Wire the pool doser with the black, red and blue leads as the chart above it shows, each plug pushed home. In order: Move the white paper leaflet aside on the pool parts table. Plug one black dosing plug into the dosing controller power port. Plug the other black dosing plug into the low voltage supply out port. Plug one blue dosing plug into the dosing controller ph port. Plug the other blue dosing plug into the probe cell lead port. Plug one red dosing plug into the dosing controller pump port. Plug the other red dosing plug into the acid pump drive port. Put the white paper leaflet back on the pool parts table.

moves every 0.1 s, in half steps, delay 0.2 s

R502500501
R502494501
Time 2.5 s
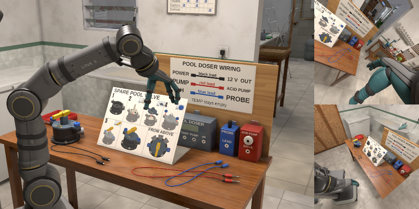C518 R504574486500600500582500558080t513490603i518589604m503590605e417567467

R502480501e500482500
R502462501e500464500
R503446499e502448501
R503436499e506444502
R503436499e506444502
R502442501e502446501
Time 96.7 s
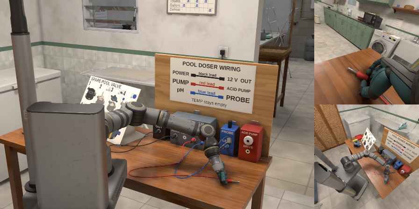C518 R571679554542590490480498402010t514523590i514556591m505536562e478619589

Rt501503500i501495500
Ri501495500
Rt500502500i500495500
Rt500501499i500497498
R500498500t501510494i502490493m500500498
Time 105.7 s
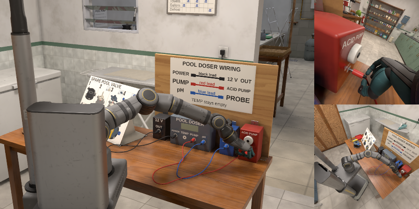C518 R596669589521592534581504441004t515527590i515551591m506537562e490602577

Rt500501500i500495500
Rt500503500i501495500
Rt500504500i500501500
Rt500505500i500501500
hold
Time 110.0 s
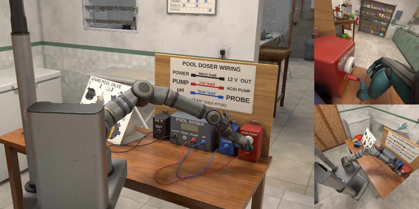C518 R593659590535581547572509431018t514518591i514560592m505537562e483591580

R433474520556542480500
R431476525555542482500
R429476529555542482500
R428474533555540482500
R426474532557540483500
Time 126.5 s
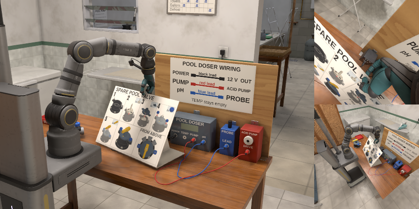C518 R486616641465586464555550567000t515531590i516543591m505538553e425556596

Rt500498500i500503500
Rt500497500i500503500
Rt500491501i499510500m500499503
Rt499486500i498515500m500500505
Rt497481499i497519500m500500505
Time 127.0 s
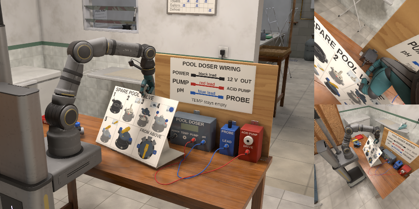C518 R486616641465586464555550567002t515527591i516546591m505538553e425556596

Rt497487500i497516500m500500505
Rt499494499i499510500m500500504
Rm500499504
Rt500501500i500501500
hold
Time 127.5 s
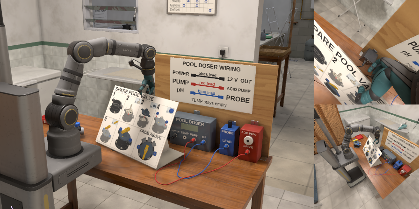C518 R486616641465586464555550567030t513510591i513567591m505537560e425556596

hold
R502498501
R507488505
R512474512
R515454515
R517438516
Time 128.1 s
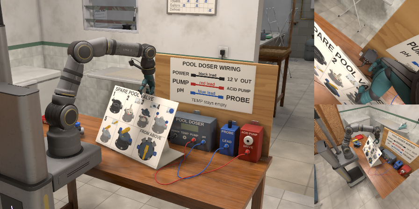C518 R487614642465586464555550567029t513510591i513568591m505536562e425556597

R514420513
R508406508
R503400503
R500402500
R501408498
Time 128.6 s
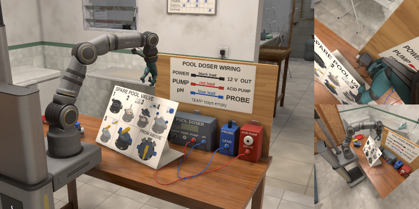C518 R489598644465587464555550567029t513510591i513568591m505536562e429558599

R503418499
R502430501
R500446500
R500462500
hold
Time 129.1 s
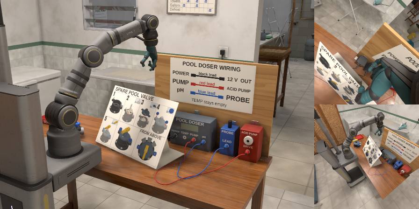C518 R489581644465587464555550567029t513510591i513568591m505536562e435563602

hold
R500498500
hold
hold
hold
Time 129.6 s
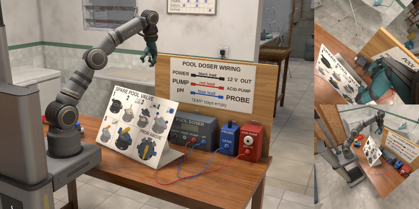C518 R489579644465586464555550567029t513510591i513568591m505536562e437564603

hold
hold
hold
hold
hold
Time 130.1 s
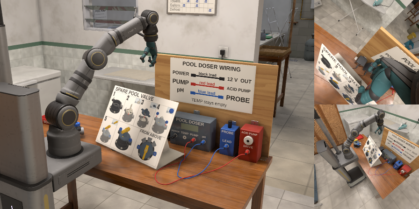C518 R489579644465586464555550567029t513510591i513568591m505536562e437564603

done
